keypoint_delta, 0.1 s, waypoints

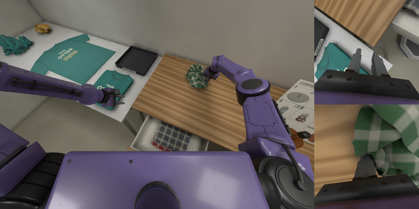R 398 653 565, 9 98 15, -88 0 47, 2. L -215 550 324, 38 85 37, 1 39 -92, 30. Base. Head 0 62. Camera 1521, 0 88 47, 100 0 0

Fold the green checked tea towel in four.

R504490495495501504503500500 L500500500501500500501500500 B500500500 E500499
